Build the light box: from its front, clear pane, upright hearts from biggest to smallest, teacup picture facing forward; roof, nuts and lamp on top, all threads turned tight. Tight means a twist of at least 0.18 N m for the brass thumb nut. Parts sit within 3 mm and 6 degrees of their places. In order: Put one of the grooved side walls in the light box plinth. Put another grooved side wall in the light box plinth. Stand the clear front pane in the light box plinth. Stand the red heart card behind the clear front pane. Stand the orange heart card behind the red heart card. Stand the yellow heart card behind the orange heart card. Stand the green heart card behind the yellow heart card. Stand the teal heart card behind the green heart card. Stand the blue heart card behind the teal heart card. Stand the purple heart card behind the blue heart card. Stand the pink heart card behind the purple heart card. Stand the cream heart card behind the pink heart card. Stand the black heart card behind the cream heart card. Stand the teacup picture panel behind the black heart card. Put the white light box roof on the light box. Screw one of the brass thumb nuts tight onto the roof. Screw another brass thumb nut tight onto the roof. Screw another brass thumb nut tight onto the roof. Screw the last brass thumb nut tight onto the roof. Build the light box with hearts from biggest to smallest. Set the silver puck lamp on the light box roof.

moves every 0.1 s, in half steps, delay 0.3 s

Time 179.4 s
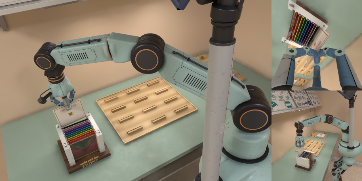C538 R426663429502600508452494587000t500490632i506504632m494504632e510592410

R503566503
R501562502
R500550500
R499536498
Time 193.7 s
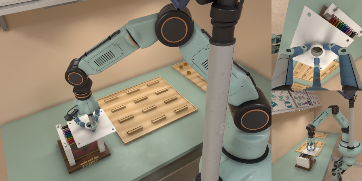C538 R450671410501600500452500588042t500472646i525514646m474515646e526569405

hold
hold
hold
hold
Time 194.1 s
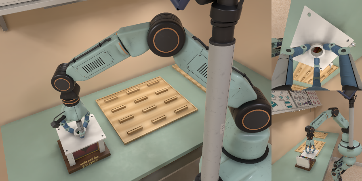C538 R442671404500600500453500588042t500472646i525514646m474515646e521573402

hold
R491500521
R480500539
R476500550500498500500
R476500551
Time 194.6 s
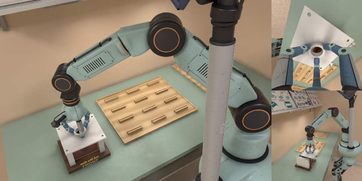C538 R442671405500600500452500588042t500472646i525514646m474515646e521574403

R481508541
R486514526
R493518511
R499514503
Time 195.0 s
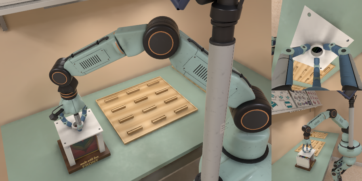C538 R438671414500600500452500588042t500472646i525514646m474515646e518578407

R500508500
hold
hold
hold
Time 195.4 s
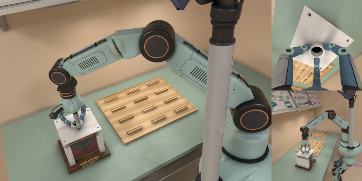C538 R436674418500600500452500588042t500472646i525514646m474515646e516581408

R500502500
R500506500
R500508500
R500510500
R500510500
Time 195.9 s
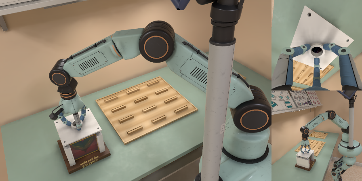C538 R436675418500600500452500588042t500472646i525514646m474515646e516581408

R500508500
R502508499
R502508499i481491491
R500510500
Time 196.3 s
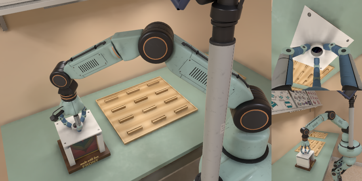C538 R436678418500600500452500588042t500472646i525514646m474515646e515582408

R500510500
R500500500
hold
hold
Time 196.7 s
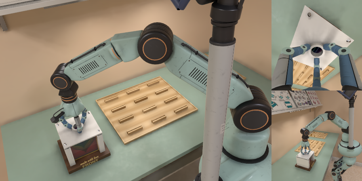C538 R436679417500600500452500588042t500472646i525515646m474515646e515582408

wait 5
R498500501
hold
R500502500
R502502499
R504500499
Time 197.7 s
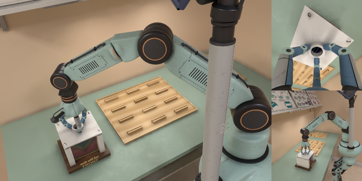C538 R436679417500600500452500588042t500472646i525515646m474515646e515583408

R503500501
R501502504
hold
R499502503
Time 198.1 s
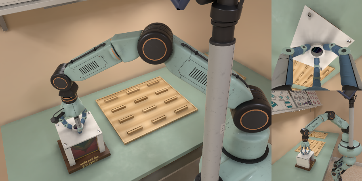C538 R436679417500600500452500588042t500472646i525515646m474515646e515582408

hold
R500500500
R502500499
hold
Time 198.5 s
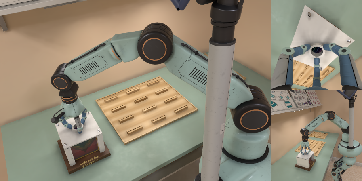C538 R436680418500600500452500588042t500472646i525515646m474515646e515583408

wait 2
R500502500
R500504500
R500506500
R500506500
R500500500
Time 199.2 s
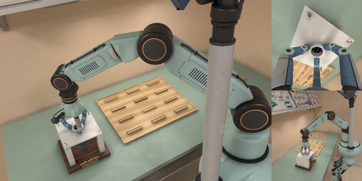C538 R436680417500600500452500588042t500472646i525515646m474515646e515583408

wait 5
R502498499t500513496i483491493m517490493
Rt500506498i492496497m508495497
R500498500t500499500i501500500m499500500
R501494502t500497500i502501500m498501500
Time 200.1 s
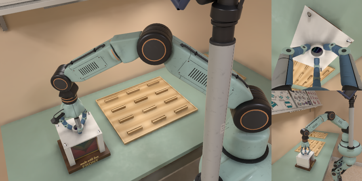C538 R436680417500600500452500588042t500472646i525515646m474515646e515583408

R501474504t500496500i504502500m496502500
R507452506500498500500t500497500
R524440523500494500500t500497500m498501500
R543444542500492500500t500497500m499501500
